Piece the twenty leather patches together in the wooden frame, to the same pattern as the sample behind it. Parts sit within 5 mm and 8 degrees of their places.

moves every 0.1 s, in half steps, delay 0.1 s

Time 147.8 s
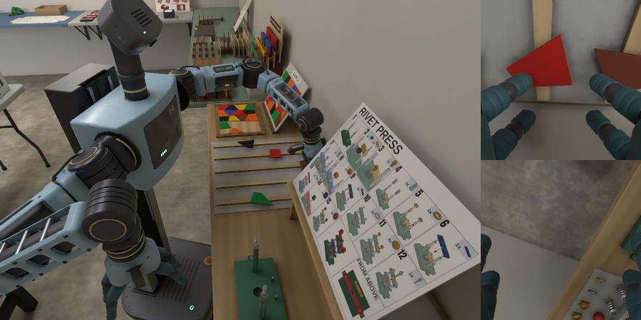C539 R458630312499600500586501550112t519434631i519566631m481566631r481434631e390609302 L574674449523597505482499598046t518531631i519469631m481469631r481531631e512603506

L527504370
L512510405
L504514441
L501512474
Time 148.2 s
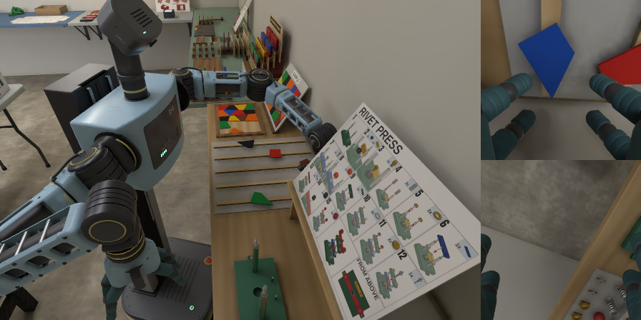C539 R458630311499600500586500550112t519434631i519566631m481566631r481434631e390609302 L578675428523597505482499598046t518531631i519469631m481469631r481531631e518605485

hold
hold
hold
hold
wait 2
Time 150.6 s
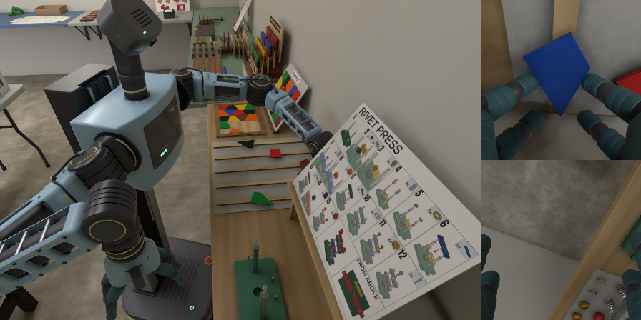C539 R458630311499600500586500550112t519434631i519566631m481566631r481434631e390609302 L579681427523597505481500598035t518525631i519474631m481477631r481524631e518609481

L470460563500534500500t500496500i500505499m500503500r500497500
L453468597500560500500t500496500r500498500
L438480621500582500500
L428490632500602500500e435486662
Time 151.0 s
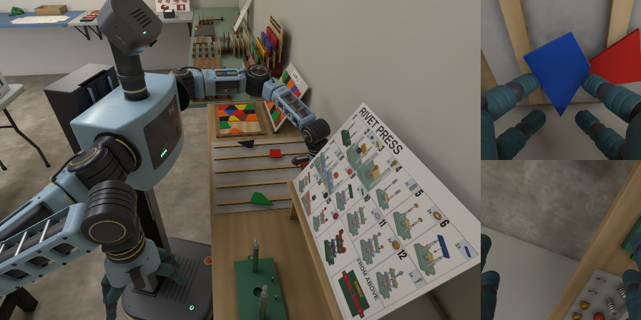C539 R458630311499600500586500550112t519434631i519566631m481566631r481434631e390609302 L574675437524597500502500600034t518524631i519474631m481479631r481521631e516605493

L424496632499614502500e419490652
L424500628501620503500
L426500623501622503500
L428500619502622501500
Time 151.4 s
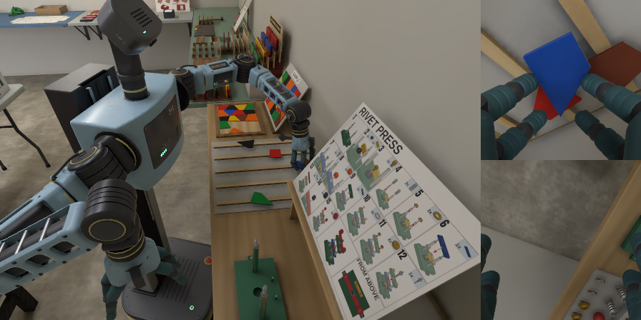C539 R458630312500600500586500550112t519434631i519566631m481566631r481434631e390609302 L564674455521597487553500585034t518524631i519474631m481480631r481521631e504603519

L427500616499622502500
L427500616499622502500
L427500616499624502500
L428500617502624501500
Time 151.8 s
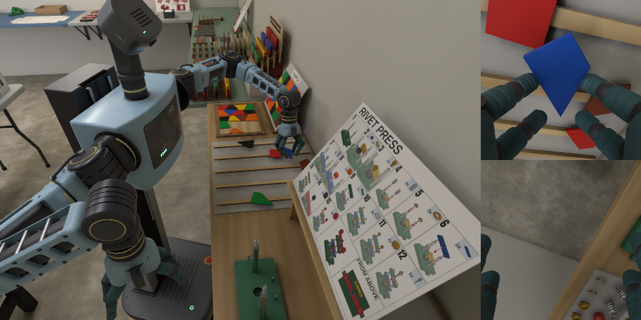C539 R458630312499600500586500550112t519434631i519566631m481566631r481434631e390608302 L552674474508597477595500532034t518524631i519474631m481480631r481521631e489604533

L428502619502624501500
L429500622502624501500
L429500626501624503500
L428500632501624503500
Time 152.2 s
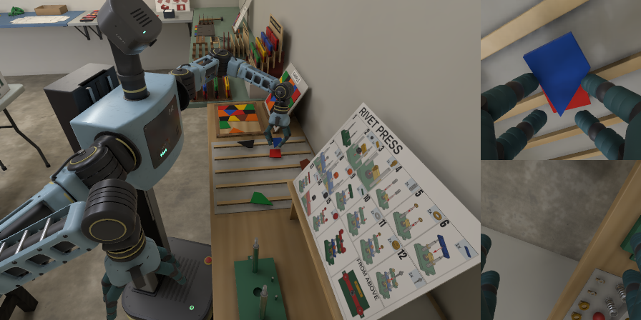C539 R458630312499600500586500550112t519434631i519566631m481566631r481434631e390608302 L538674495491597479590499456034t518524631i519474631m481480631r481521631e478604540

L428500639501622503500
L429500646502622501500
Re499500502 L428500652502622501500e428504519
L428500658502618501500
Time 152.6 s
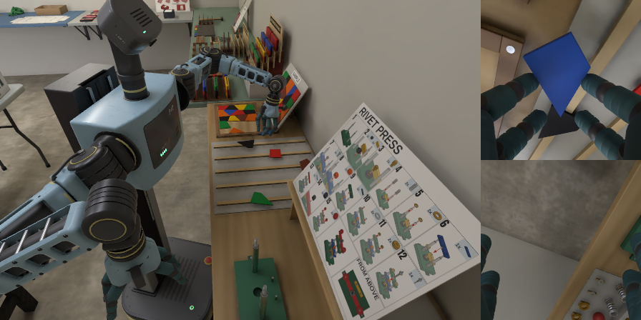C539 R458630312499600500586500550112t519434631i519566631m481566631r481434631e390608302 L528674515480597488549499413034t518524631i519474631m481480631r481521631e468604544

L427502660501612503500
L433510647501596503500
L442516630501576503500
L459522591502550501500
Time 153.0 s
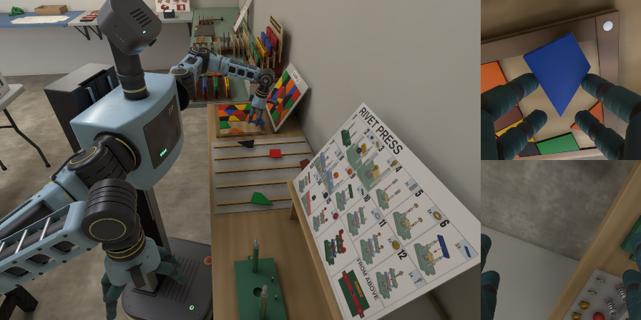C539 R458630312499600500586500550112t519434631i519566631m481566631r481434631e390608302 L516675543477597503482499402034t518524631i519474631m481480631r481521631e455605546

L475526557504530502500
L487520525
hold
hold
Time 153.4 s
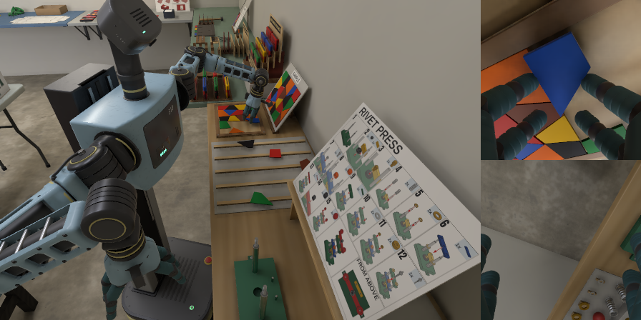C539 R458630312499600500586500550112t519434631i519566631m481566631r481434631e390608302 L512679553478597508465500406034t518524631i519474631m481480631r481521631e451604546

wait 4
L501500498
hold
L499500497
hold
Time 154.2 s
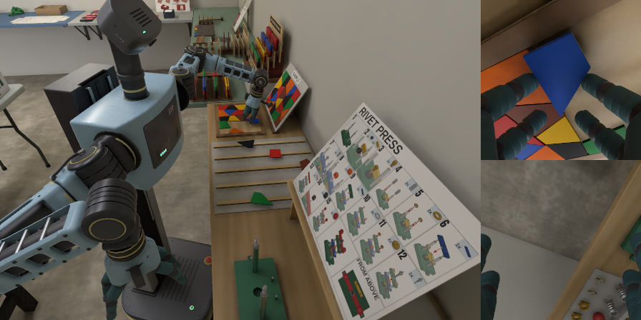C539 R458630312499600500586500550112t519434631i519566631m481566631r481434631e390608302 L512679553478597509465500406034t518524631i519474631m481480631r481521631e451604546

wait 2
L498500499
L497502501498502499500
L497504501
L497504501t500498500i500504500
Lt500499500i500501500
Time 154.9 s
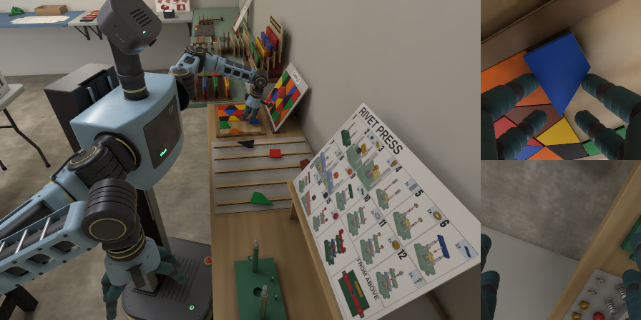C539 R458630312499600500586500550112t519434631i519566631m481566631r481434631e390608302 L512680553478597508464500407034t518524631i519474631m481480631r481521631e451604546

L498498499t500501500i500499500m500499500r500501500
Lt500503500i500497500m500496500r500504500
Lt500505500i500495500m500494500r500506500
Lt500505499i500494499m500491500r500508500
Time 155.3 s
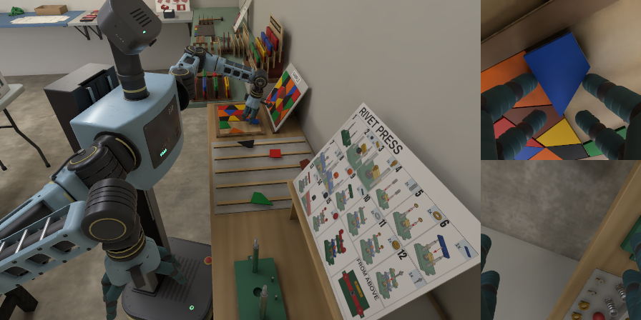C539 R458630312499600500586500550112t519434631i519566631m481566631r481434631e390608302 L511680553478597508464500407037t518526632i519472632m481479631r481522631e451604546

Li500498499
hold
Li500501500
L498494499
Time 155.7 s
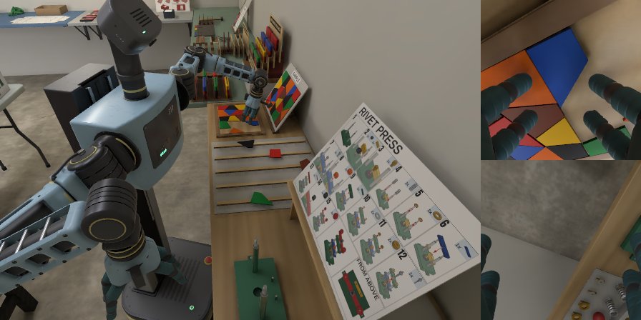C539 R458630312499600500586500550112t519434631i519566631m481566631r481434631e390608302 L511680553478597508464500407046t518531631i519469631m481470631r481529631e450604546

L499482497
L497472477500494500500t500508500i500492500m500492500r500509500e487506499
L495470443500486500500
L489474401500472500500i500494500
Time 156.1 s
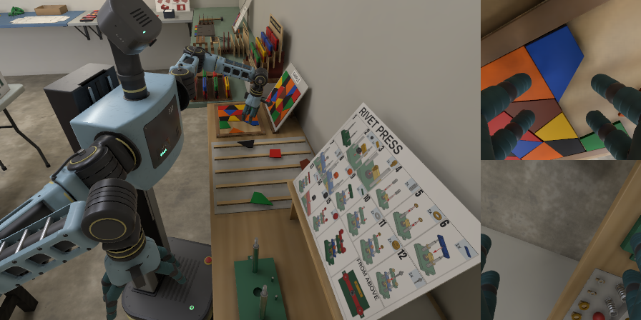C539 R458630312499600500586501550112t519434631i519566631m481566631r481434631e390608302 L511677551478597508465500406053t518535631i519466631m481466631r481534631e450604546

L487484367500456500500
L484492344500442500500
L483498331499434502500e525506498
L485502336497438501500
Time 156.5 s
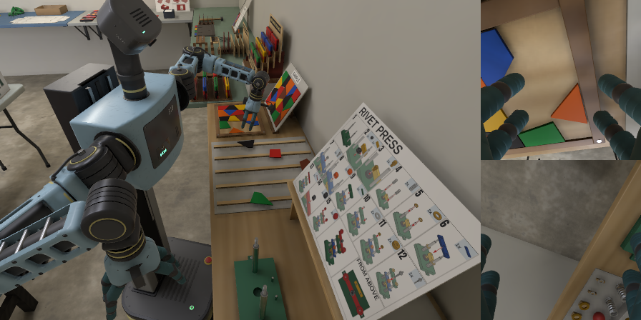C539 R458630312499600500586501550112t519434631i519566631m481566631r481434631e390608302 L510675530477597503489501401060t518539631i519462631m481462631r481538631e449604546

L487504352497448501500
L488508383497462501500
L491512422497476501500
L493514456
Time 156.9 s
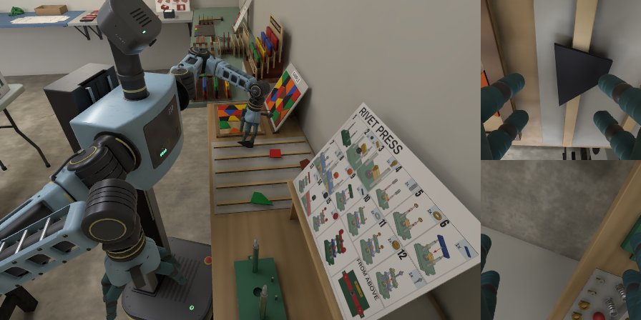C539 R458630312499600500586501550112t519434631i519566631m481566631r481434631e390608302 L508675507477597497517501401060t518539631i519462631m481462631r481538631e455605546

L496510479
hold
hold
hold
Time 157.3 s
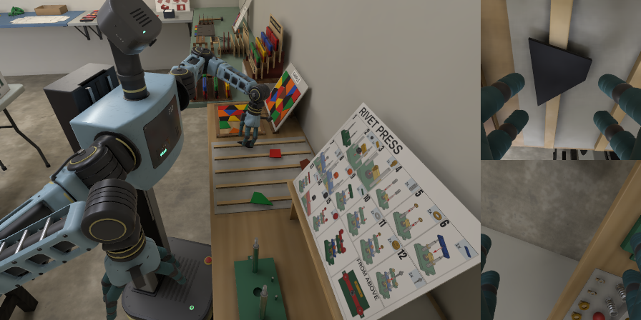C539 R458630312499600500586500550112t519434631i519566631m481566631r481434631e390608302 L507677503477597495520500402060t518539631i519462631m481462631r481538631e458605546

hold
L489502500t500497500i500503500m500503500r500496500
L483504499t500496500i500506500m500506500r500494500
L479508497t500498500i500503500m500503500r500497500
L482510496t500496500i500506500m500506500r500495500
L487514499t500499500i500499500m500499500r500501500
